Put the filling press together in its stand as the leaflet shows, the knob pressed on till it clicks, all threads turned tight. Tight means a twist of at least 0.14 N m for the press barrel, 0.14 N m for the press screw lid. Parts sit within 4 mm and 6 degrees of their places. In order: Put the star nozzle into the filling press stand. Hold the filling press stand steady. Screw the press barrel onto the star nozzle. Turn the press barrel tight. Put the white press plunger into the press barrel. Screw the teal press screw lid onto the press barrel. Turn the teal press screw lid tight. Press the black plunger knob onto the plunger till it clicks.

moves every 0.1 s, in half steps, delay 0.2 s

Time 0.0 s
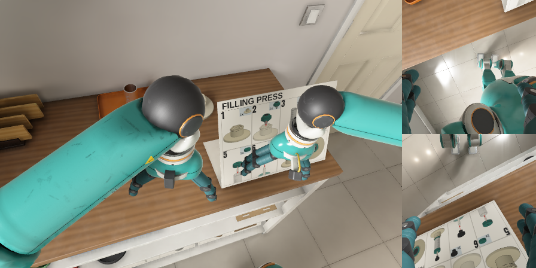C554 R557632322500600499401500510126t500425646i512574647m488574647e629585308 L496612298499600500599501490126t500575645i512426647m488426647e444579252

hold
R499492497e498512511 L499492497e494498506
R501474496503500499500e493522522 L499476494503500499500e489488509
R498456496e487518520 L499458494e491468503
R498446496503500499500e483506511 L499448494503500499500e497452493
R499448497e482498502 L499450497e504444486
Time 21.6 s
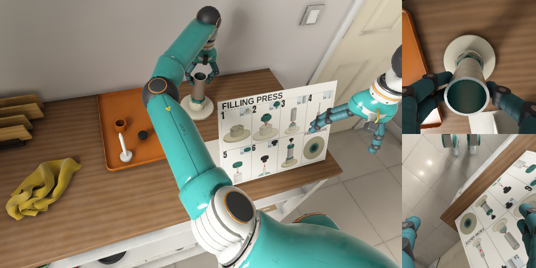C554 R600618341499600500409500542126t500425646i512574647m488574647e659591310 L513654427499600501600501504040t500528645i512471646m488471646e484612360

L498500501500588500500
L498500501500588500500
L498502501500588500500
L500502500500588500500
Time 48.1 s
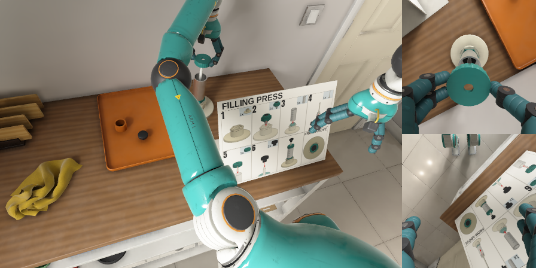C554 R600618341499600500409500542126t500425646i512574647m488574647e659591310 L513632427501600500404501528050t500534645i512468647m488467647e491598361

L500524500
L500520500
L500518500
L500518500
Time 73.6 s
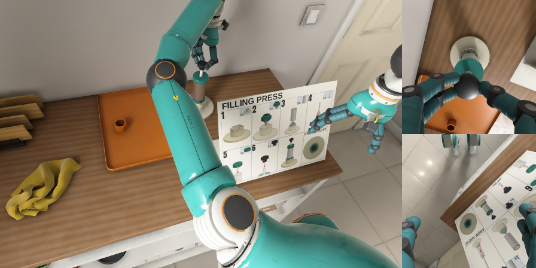C554 R600618342499600500409500542126t500425646i512574647m488574647e659591310 L514635427499600502560502420025t500520644i512480646m488478646e488598360

hold
L500504500498502501500t500476490i500519493m500521493
L500504500498504501500t500489496i500509497m500510497
L500504500500504500500t500501500i500499500m500499500
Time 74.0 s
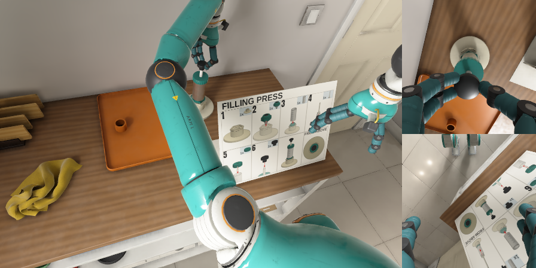C554 R600618341499600500409500542126t500425646i512574647m488574647e659591310 L514635427499600502560502420025t500520644i512480646m488478646e488598360

Lt500502500i500498500m500498500
Lt500502500i500497500m500497500
L499502502t500503500i500496500m500496500
L499490502t500510500i500489500m500490500
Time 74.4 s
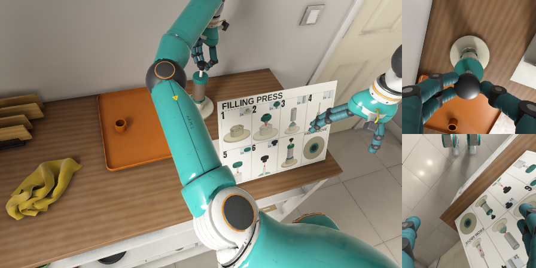C554 R600618342499600500409500542126t500425646i512574647m488574647e659591310 L513635427499600502558502419029t500523645i512478646m488476646e488598360

L501476498t500516500i500485500m500487500
L503460490m500490500
L503452482t500508500
R500502500 L502456461
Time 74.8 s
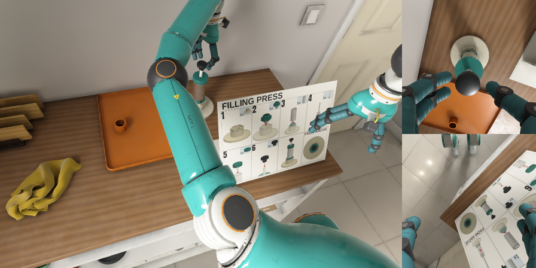C554 R600618342500600500409500542126t500425646i512574647m488574647e659591310 L513632427499600502558502419051t500534645i512467646m488466646e489597360

L502466438t500501501
L502480420
L502494412
L503504416
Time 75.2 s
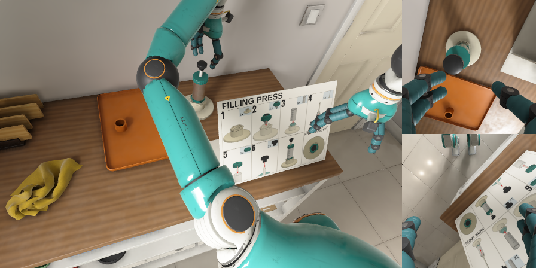C554 R600618342499600500409500542126t500425646i512574647m488574647e659591310 L514623416499600502558503419060t500539645i512462646m488463646e484594356

L504512431i500500501
L504514452
L504512470
L502508486
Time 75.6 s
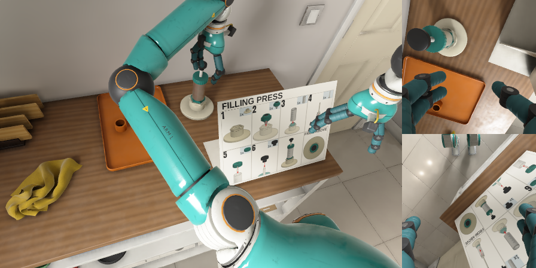C554 R600618342499600500409500542126t500425646i512574647m488574647e659591310 L515624400498600502558503419060t500539646i512462646m488463646e471593347

L499504496
hold
hold
hold
